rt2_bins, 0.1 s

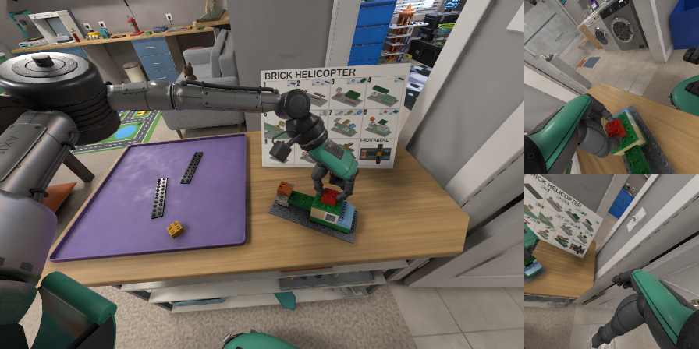R 389 -303 357, 0 0 -100, 100 -1 0, 96, tips 15 -12 123, 21 106 124, 4 106 125, -13 107 122, -28 104 102. L 484 11 100, 0 -1 -100, 9 100 -1, 14, tips 15 -27 124, 15 -66 125, 7 -45 63, -10 -42 56, -22 -42 51. Base. Camera 179 33 460, 63 30 -71, 36 -93 -8

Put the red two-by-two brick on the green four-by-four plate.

0 128 128 128 128 128 128 0 128 128 128 128 128 128 128 128 128 128 128 128 128 128 128 128 128 126 128 128 128 254 128 128 128 128 128 128 128 128 128 128 128 128 128 128 128 128 128 128
